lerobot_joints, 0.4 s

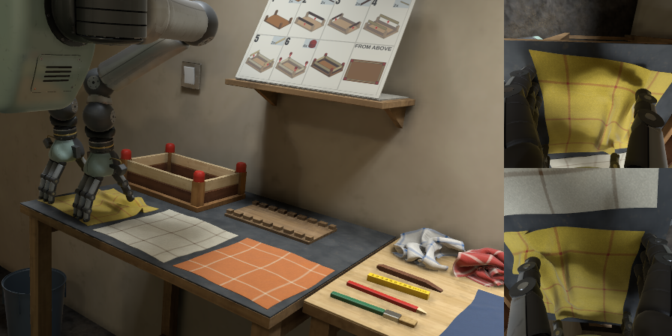R joints 93 -7 -124 107 -60 -13 32, 365 39 34, 12 -2 -99, -98 18 -12, 126, tips 0 -76 145, 23 76 146, 0 78 145, -23 73 147. L joints 88 44 -122 123 -59 -25 -28, 400 204 35, 12 -2 -99, 98 -18 12, 126, tips 0 76 145, 23 -74 146, 0 -74 147, -23 -74 147. Torso joints 790. Base. Camera -612 -873 480, 86 44 -24, 47 -88 9
{"right_j1.pos": 92.7, "right_j2.pos": -6.6, "right_j3.pos": -124.4, "right_j4.pos": 107.4, "right_j5.pos": -59.6, "right_j6.pos": -13.4, "right_j7.pos": 32.1, "right_grip.pos": 100, "right_thumb_x.pos": 0.0, "right_thumb_y.pos": -76.0, "right_thumb_z.pos": 145.1, "right_index_x.pos": 23.0, "right_index_y.pos": 75.7, "right_index_z.pos": 145.8, "right_middle_x.pos": 0.0, "right_middle_y.pos": 78.5, "right_middle_z.pos": 145.0, "right_ring_x.pos": -23.0, "right_ring_y.pos": 73.4, "right_ring_z.pos": 146.5, "left_j1.pos": 87.5, "left_j2.pos": 44.0, "left_j3.pos": -121.9, "left_j4.pos": 122.5, "left_j5.pos": -58.6, "left_j6.pos": -25.4, "left_j7.pos": -27.6, "left_grip.pos": 100, "left_thumb_x.pos": 0.0, "left_thumb_y.pos": 76.1, "left_thumb_z.pos": 145.4, "left_index_x.pos": 23.0, "left_index_y.pos": -73.8, "left_index_z.pos": 146.5, "left_middle_x.pos": 0.0, "left_middle_y.pos": -74.0, "left_middle_z.pos": 146.8, "left_ring_x.pos": -23.0, "left_ring_y.pos": -73.7, "left_ring_z.pos": 146.5, "t1.pos": 790.3, "forward.pos": 0.0, "left.pos": 0.0, "turn_left.pos": 0.0}

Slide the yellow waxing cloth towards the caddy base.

{"right_j1.pos": 92.9, "right_j2.pos": -3.5, "right_j3.pos": -123.9, "right_j4.pos": 105.2, "right_j5.pos": -58.0, "right_j6.pos": -9.6, "right_j7.pos": 28.4, "right_grip.pos": 100, "right_thumb_x.pos": 0.0, "right_thumb_y.pos": -75.9, "right_thumb_z.pos": 145.2, "right_index_x.pos": 23.0, "right_index_y.pos": 74.6, "right_index_z.pos": 147.2, "right_middle_x.pos": 0.0, "right_middle_y.pos": 74.5, "right_middle_z.pos": 147.0, "right_ring_x.pos": -23.0, "right_ring_y.pos": 73.4, "right_ring_z.pos": 146.5, "left_j1.pos": 88.1, "left_j2.pos": 41.6, "left_j3.pos": -120.4, "left_j4.pos": 117.6, "left_j5.pos": -59.8, "left_j6.pos": -19.6, "left_j7.pos": -30.1, "left_grip.pos": 100, "left_thumb_x.pos": 0.0, "left_thumb_y.pos": 75.9, "left_thumb_z.pos": 145.5, "left_index_x.pos": 23.0, "left_index_y.pos": -74.8, "left_index_z.pos": 146.5, "left_middle_x.pos": 0.0, "left_middle_y.pos": -74.6, "left_middle_z.pos": 146.7, "left_ring_x.pos": -23.0, "left_ring_y.pos": -73.8, "left_ring_z.pos": 146.4, "t1.pos": 790.5, "forward.pos": 0.1, "left.pos": 0.1, "turn_left.pos": 0.0}
